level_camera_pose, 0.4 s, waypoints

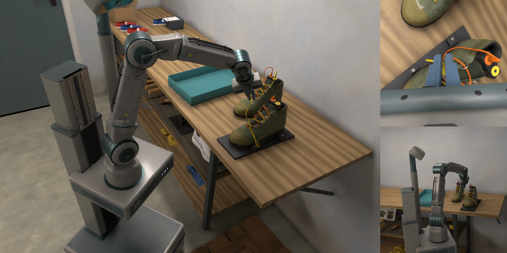R 280 631 1003, 39 85 35, 92 -39 -7, 5. Base. Camera 820, 2 62 78, 100 -4 0
R570658501539585535592461493005 B500500500

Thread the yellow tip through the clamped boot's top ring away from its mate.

R575660496542571556570435530000
